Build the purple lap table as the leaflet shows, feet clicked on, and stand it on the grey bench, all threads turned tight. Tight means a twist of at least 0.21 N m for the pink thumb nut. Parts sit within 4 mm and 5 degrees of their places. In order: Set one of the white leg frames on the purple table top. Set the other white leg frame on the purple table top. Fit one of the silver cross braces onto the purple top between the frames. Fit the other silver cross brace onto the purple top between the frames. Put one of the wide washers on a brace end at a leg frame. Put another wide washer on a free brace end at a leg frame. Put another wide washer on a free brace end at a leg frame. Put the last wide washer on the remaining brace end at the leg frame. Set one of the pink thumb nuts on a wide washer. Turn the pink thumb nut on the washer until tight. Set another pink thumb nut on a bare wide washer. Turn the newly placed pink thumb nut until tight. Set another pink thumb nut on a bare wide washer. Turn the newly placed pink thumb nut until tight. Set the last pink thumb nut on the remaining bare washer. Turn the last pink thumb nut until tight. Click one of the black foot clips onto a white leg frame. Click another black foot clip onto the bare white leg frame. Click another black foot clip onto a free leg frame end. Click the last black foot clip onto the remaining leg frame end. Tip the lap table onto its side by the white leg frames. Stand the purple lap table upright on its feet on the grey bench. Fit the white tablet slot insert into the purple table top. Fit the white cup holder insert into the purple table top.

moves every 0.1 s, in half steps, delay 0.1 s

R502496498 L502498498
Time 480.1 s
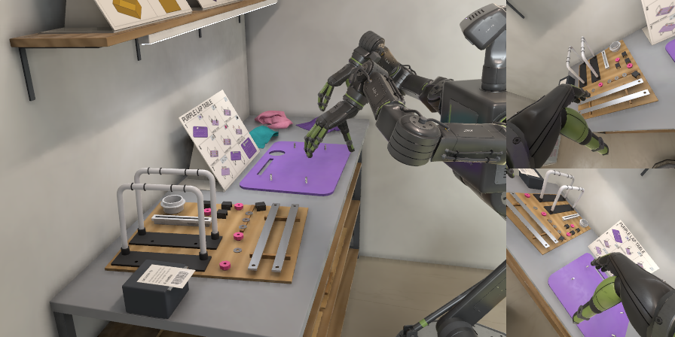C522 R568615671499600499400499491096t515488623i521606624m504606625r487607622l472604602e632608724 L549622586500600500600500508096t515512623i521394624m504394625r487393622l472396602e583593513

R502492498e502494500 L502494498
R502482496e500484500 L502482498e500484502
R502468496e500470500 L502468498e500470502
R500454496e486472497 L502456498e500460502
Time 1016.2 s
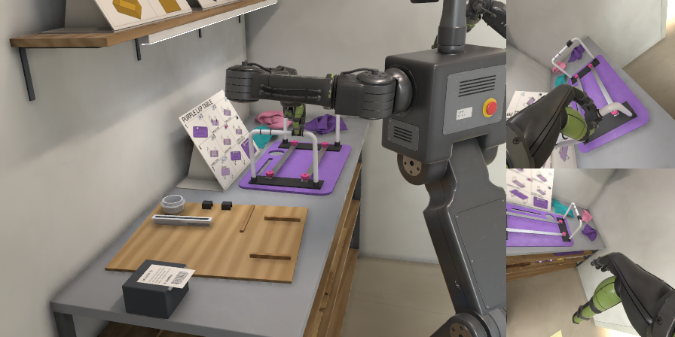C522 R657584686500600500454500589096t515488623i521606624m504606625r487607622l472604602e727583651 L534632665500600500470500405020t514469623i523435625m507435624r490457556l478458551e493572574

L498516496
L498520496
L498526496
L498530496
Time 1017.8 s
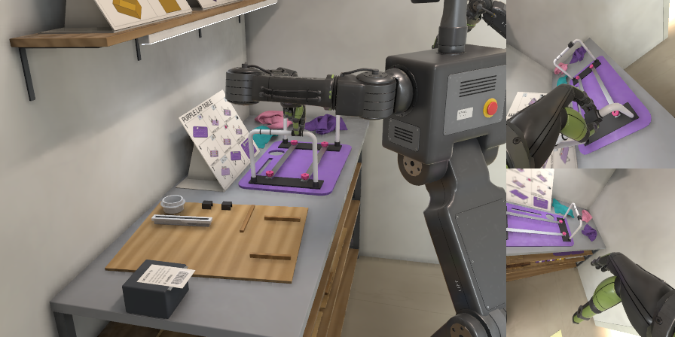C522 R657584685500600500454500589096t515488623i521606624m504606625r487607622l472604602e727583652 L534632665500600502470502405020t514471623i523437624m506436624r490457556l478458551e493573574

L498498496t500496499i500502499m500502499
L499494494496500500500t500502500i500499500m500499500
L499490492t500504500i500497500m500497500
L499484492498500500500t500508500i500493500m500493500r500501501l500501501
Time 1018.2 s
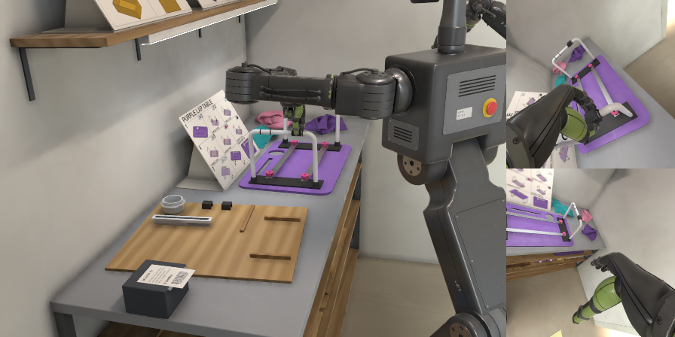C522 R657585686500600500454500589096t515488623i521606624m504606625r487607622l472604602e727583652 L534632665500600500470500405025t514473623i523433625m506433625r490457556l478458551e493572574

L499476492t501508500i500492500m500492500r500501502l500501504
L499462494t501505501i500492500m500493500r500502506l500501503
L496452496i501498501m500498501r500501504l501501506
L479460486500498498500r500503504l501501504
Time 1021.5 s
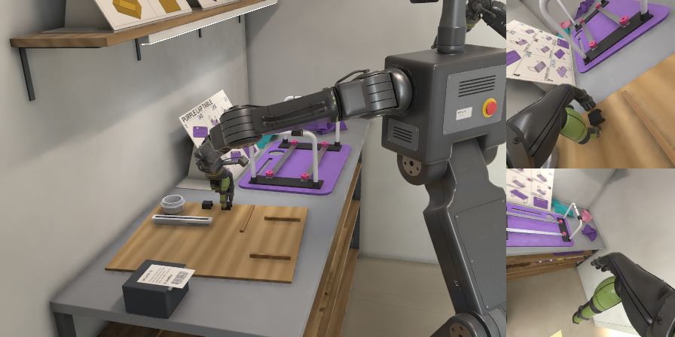C522 R657584686500600500454500589096t515488623i521606624m504606625r487607622l472604602e727583651 L473679632502600499480500402039t515480624i524427626m506426625r490460566l479461560e491593549

L500502498
hold
hold
Lt500494500i500508500m500506500
Lt500488500i500514500m500512500
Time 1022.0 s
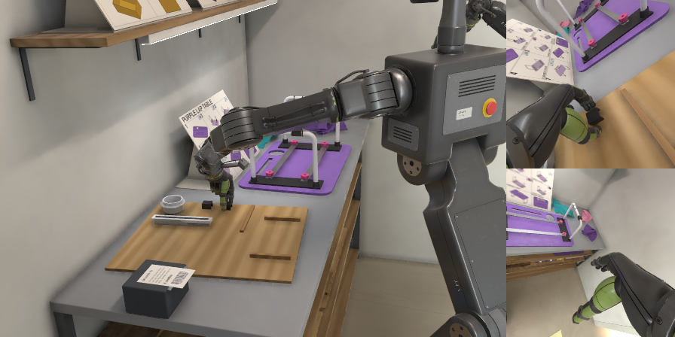C522 R657584685500600500454500589096t515488623i521606624m504606625r487607622l472604602e727583651 L473680632502600500480500402037t515479624i524428626m506428625r490460566l479461560e491594549

Lt500488500m500512500
Lt500490500m500506500
Lt501492498i499506498m500503498l500500499
Lt503476491i498513495m499510495r500500498l500500498
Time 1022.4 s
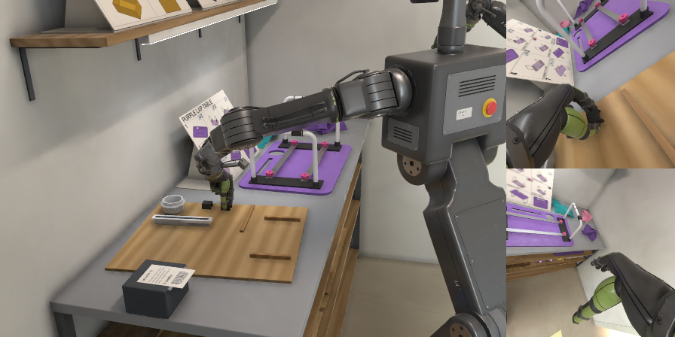C522 R657584685500600500454500589096t515488623i521606624m504606625r487607622l472604602e727583651 L473680632501600500480500402022t515473626i524437627m507435626r490460566l479461560e491594549

Lt505463483i497520492m499517491r500500497l500500497
Lt505460481i496521491m499518491l501500497
Lt505461481i496522491m499519491r500500497
Lr500500497l501499497
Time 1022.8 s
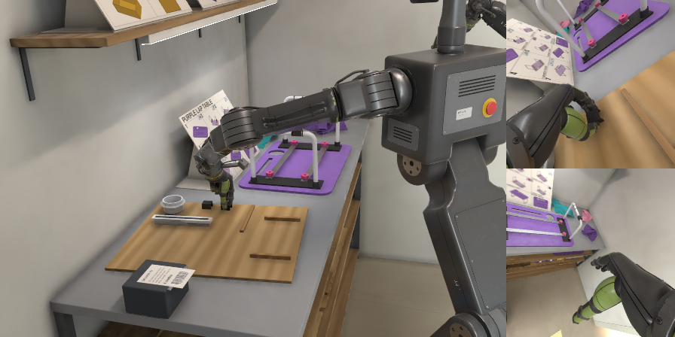C522 R657584685500600500454500589096t515488623i521606624m504606625r487607622l472604602e727583651 L473680632501600500480500402020t515471624i524437626m507436625r490460563l479461557e491594549

hold
L502496498r500500497l500500498
L502482498i494521491r500500497l500500498
L502466500t506463482m498518491l500500498
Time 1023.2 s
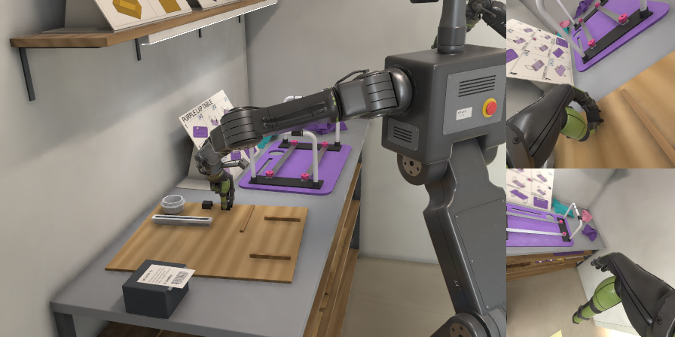C522 R657584686500600500454500589096t515488623i521606624m504606625r487607622l472604602e727583651 L473679632501600500480500402019t514471624i526438626m507436625r491460559l479461554e491593549

L506450505
L511436511t506463483r499499498l500499499
L524422524500502498500t506462482m499518491l500499499e494462499
L536414540
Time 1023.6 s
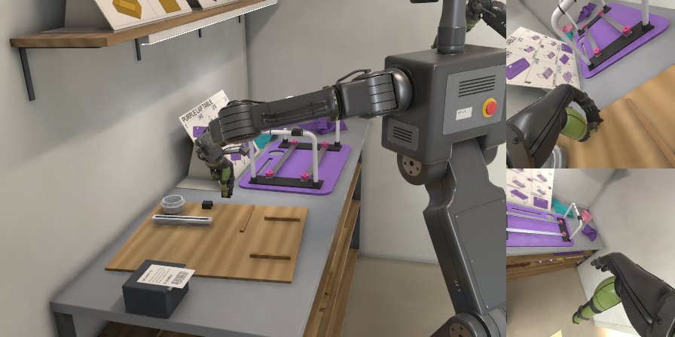C522 R657584685500600500454500589096t515488623i521606624m504606625r487607622l472604602e727583652 L476665635502600500480500402020t515471624i524437626m506436625r490459557l479460552e490587547

L544414548500502500500
L549416553500504500500i497523490r500498499l500499499
L549416555500504500500
L549418557500504500500
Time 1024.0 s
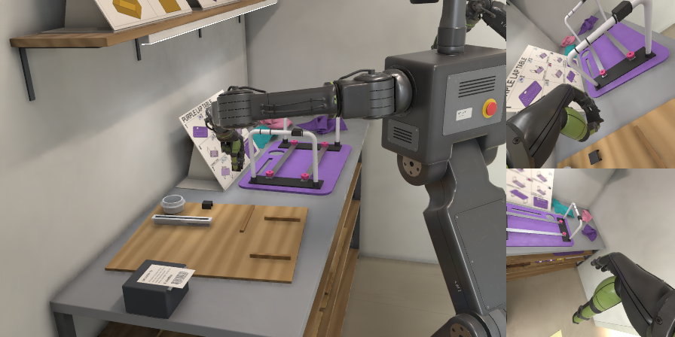C522 R657584686500600500454500589096t515488623i521606624m504606625r487607622l472604602e727583652 L486647647501600499477500403019t515472624i527438626m507436625r490458556l478459551e489580552

L551420557500504500500
L553422557500504500500i493520491r500499500e504470547
Re498498500 L553424559500504500500e509464553
L554430563500504500500e512466565
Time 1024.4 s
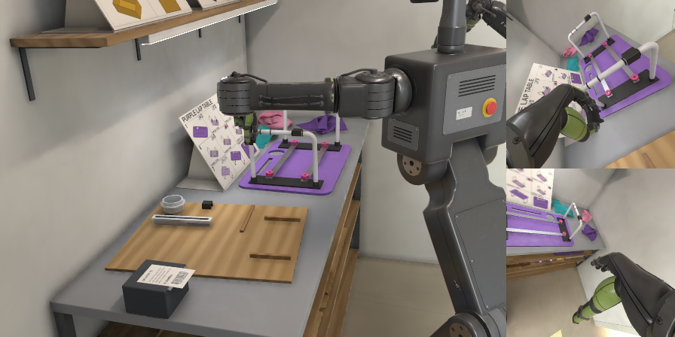C522 R657584685500600500454500589096t515488623i521606624m504606625r487607622l472604602e727583651 L497630660501600499474499403020t514472624i524438626m507436625r490457556l478458551e490573562

L552448565500504500500t507461482i496522491
L546466563502504500500
L532492543
L518512522
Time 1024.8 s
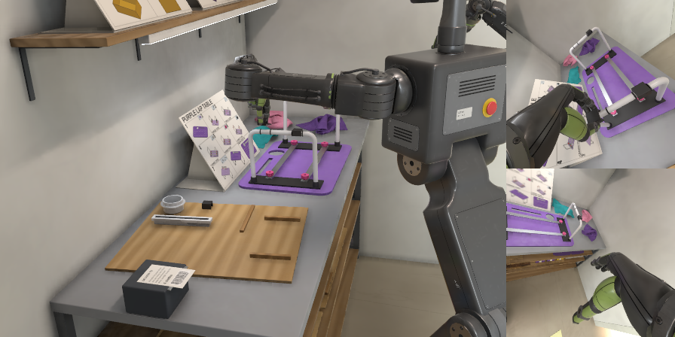C522 R657585686500600500454500589096t515488623i521606624m504606625r487607622l472604602e727583652 L507623673501600499472499404020t516472624i523437626m506437625r490457556l478458551e493570575

L507516507
L500510498
L498504496
hold
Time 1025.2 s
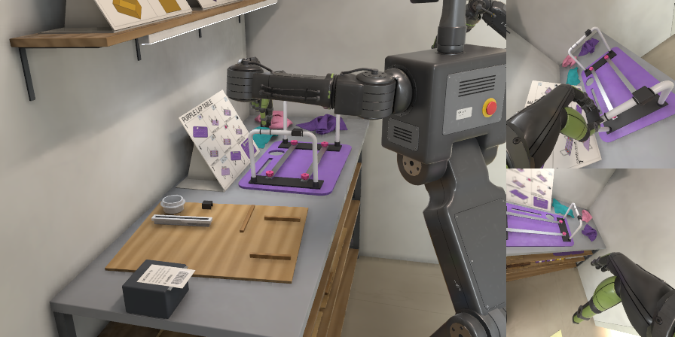C522 R657584685500600500454500589096t515488623i521606624m504606625r487607622l472604602e727583651 L508625674501600499472500404020t516472624i523437626m506437625r490457556l478458551e494571576

hold
hold
L500500498
L500506498500502500500
L500508498
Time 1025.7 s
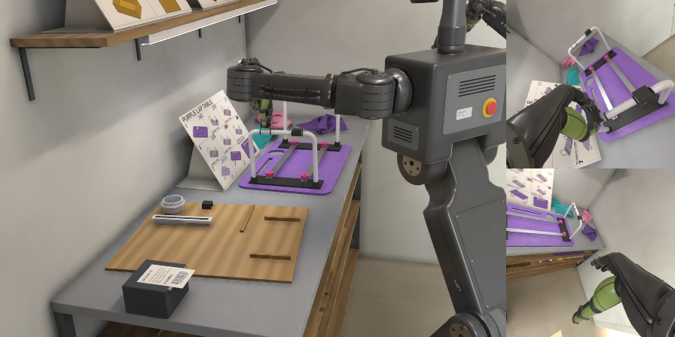C522 R657584686500600500454500589096t515488623i521606624m504606625r487607622l472604602e727583651 L508626674501600499471500404020t516472624i523437626m506437625r490457556l478458551e494572576

L500510498
L500510498
L500508498
L498508498
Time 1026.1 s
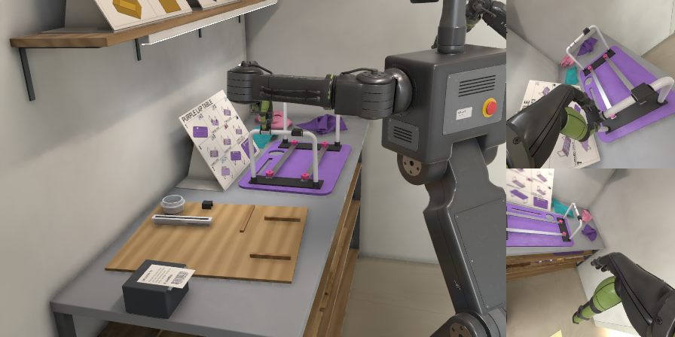C522 R657584686500600500454500589096t515488623i521606624m504606625r487607622l472604602e727583651 L508629675501600499471500404020t516472624i523437626m506437625r490457556l478458551e494573577

L500508496
L500508496
L500510496t505461481m499517492
L500510498
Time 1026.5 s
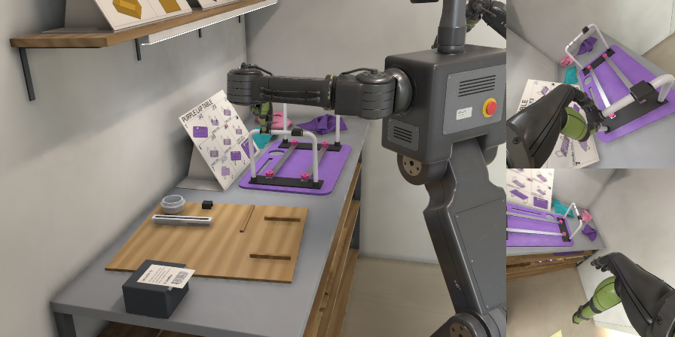C522 R657584686500600500454500589096t515488623i521606624m504606625r487607622l472604602e727583651 L508631674501600499471500404020t516472624i523437626m507437625r490457556l478458551e494574577

L500508498
L500512498
L500516498498500500500e502502504
L500522498e503500508
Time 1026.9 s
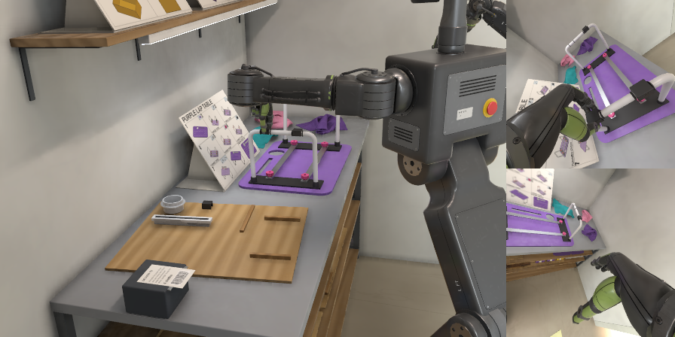C522 R657584685500600500454500589096t515488623i521606624m504606625r487607622l472604602e727583651 L508631674501600500472500404020t515472624i523437626m507437624r490457556l478458551e494574577

L500526496
L498530496
L498534496
L498538496
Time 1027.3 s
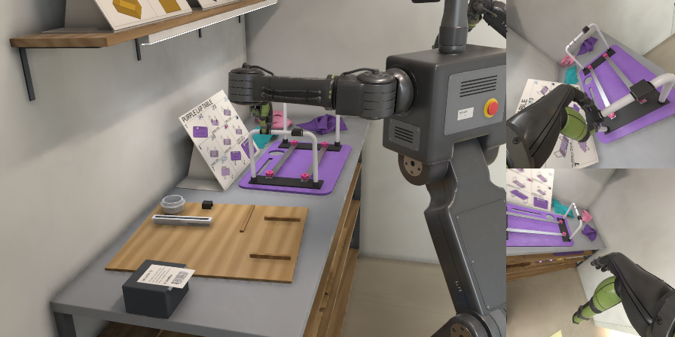C522 R657584685500600500454500589096t515488623i521606624m504606625r487607622l472604602e727583652 L508632675501600501472501404019t515472624i523438625m507437624r490457556l478458551e494574577

L498542496
L498546496
L498550496
L496502504500500500500
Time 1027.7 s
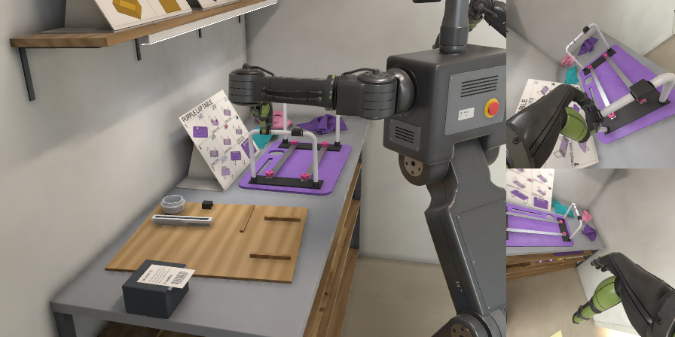C522 R658584685500600500454500589096t515488623i521606624m504606625r487607622l472604602e727583652 L508632675501600501472502404019t515473624i523439625m507438623r490457556l478458551e494575577

L496502504
hold
hold
hold
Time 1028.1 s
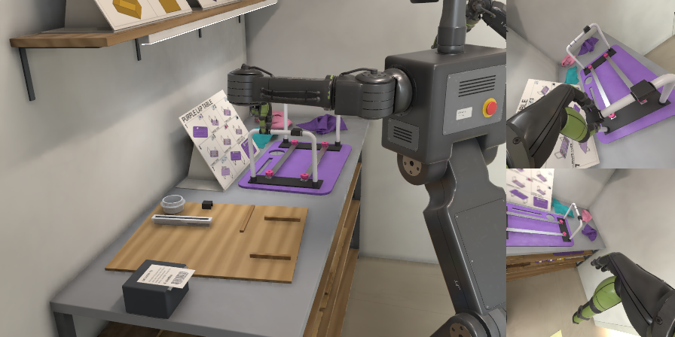C522 R657585686500600500454500589096t515488623i521606624m504606625r487607622l472604602e727583652 L507632676501600501472501404020t515473624i523439625m507438624r490457556l478458551e494575577

hold
L500502496498500500500t504465486i498518493m499515493
L501498494t501485496i499508498m499506498
L501496490498500500500t500501500i500499500m500499500
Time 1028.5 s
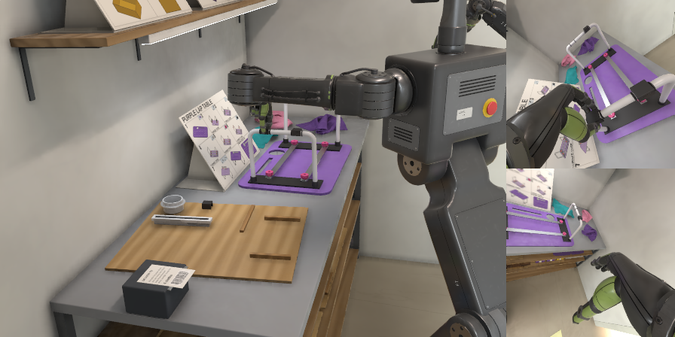C522 R657585686500600500454500589096t515488623i521606624m504606625r487607622l472604602e727583652 L507632676502600500472501404020t515473624i525438626m507437624r490457556l478458551e494574577

L501490488498500502500t500503500i499497500m500497500
L501482488t500505500i499496500m500496500
L501474490t500508500i499491499m500492499r500502503l500501503
L499458494t500505501i499491499m500492500r500503504
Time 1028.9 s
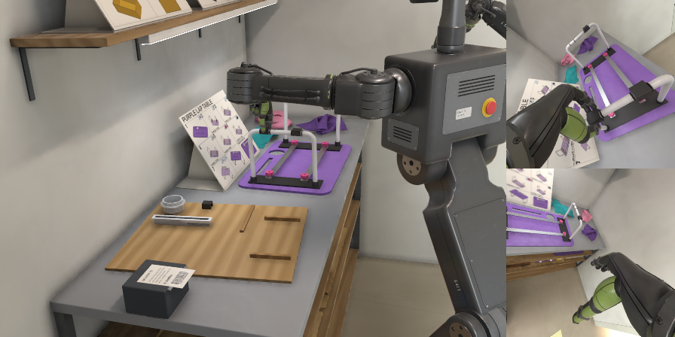C522 R657584686500600500454500589096t515488623i521606624m504606625r487607622l472604602e727583651 L508629674501600499472499404032t515478624i523431626m507430625r490457557l478459551e494573576

L495448493r500502506l501502506
L478464480i501498500m500499500e496484482
L455488462498498500500i501501500m500501500r500500503l500500503e491492469
L439518446r500500502l500500502
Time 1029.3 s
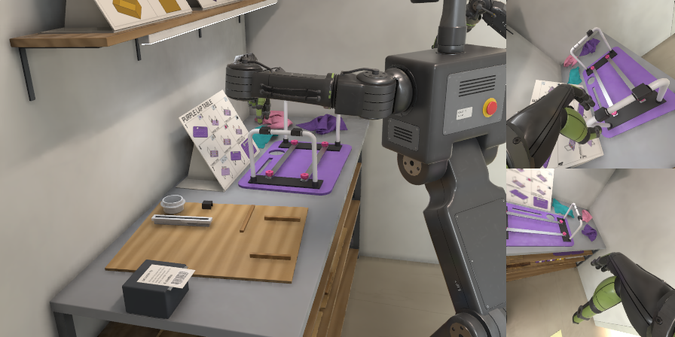C522 R657585686500600500454500589096t515488623i521606624m504606625r487607622l472604602e727583651 L503622670501600499473499404040t515480625i524425625m507426625r490460563l479461557e492570572

L431544441500498498500r500500502l500500502
L429560441502496498500i500501500r500500502
L429564443r500500502
L433566446500496500500l500500501
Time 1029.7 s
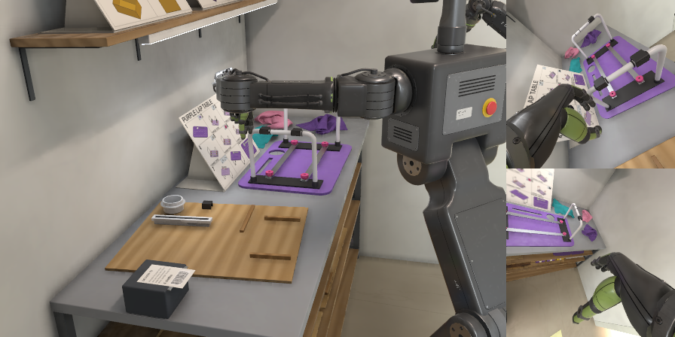C522 R657584685500600500454500589096t515488623i521606624m504606625r487607622l472604602e727583651 L487634657502600500475500403039t515480625i524427625m507426625r490460565l479461559e490577561

L433568448e499524472
Re498500502 L435568448500496502500
L435570448
L435572448500498500500
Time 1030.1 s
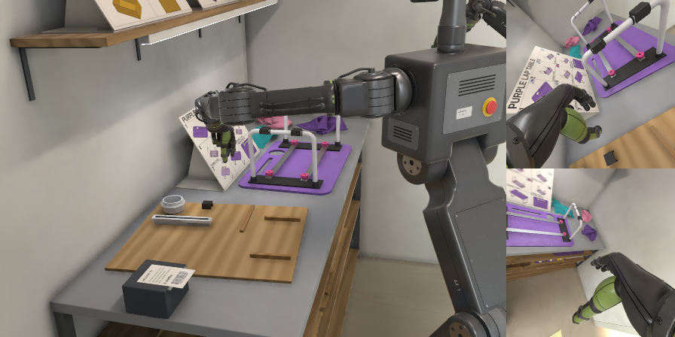C522 R657585686500600500454500589096t515488623i521606624m504606625r487607622l472604602e727583651 L472650646501600499477500403039t515480625i524427625m507426625r490460566l478461560e490583555

L434568452500496500500
L444570455
L455566462500498502500
L472552475
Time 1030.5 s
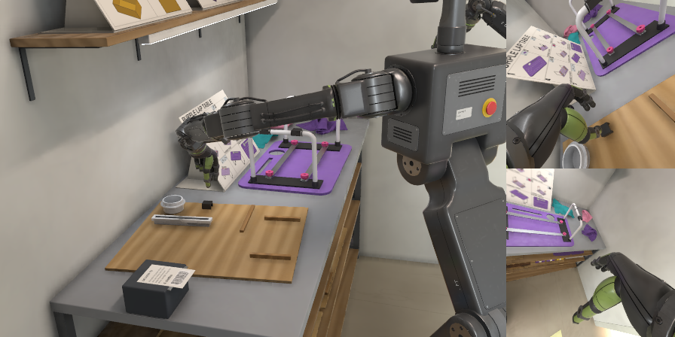C522 R657584685500600500454500589096t515488623i521606624m504606625r487607622l472604602e727583651 L459666637502600500480500402039t515480625i524427625m507426625r490460566l478461560e491592556

L487536489
L496520496e503508512
L500510498e501500508
hold
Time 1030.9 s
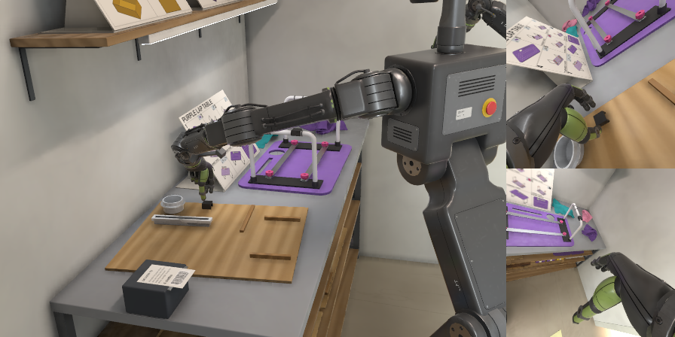C522 R657584685500600500454500589096t515488623i521606624m504606625r487607622l472604602e727583651 L457672635501600500480500402039t515480625i524427625m507426625r490460566l478461560e492594558

hold
L502498498
hold
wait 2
L500514500
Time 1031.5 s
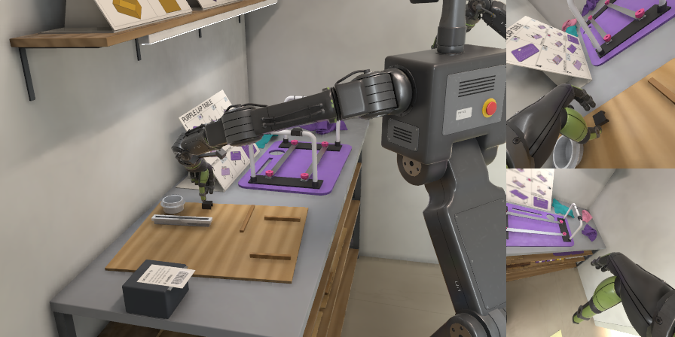C522 R657584685500600500454500589096t515488623i521606624m504606625r487607622l472604602e727583652 L457672635501600500480500402039t515480625i524427625m507426625r490460566l478461560e492594558

L500528500502498500500
L502532500
L500526500
L502516500
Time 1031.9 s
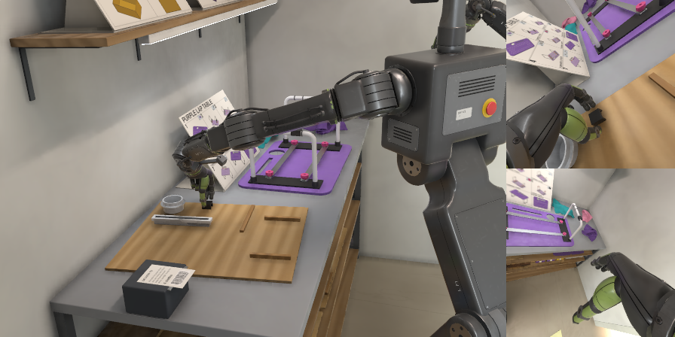C522 R657584685500600500454500589096t515488623i521606624m504606625r487607622l472604602e727583652 L457679636502600500481501402039t515480625i524427625m507426625r490460566l478461560e493599561

L502508498
hold
hold
hold
Lt500487499i500511500m500511500
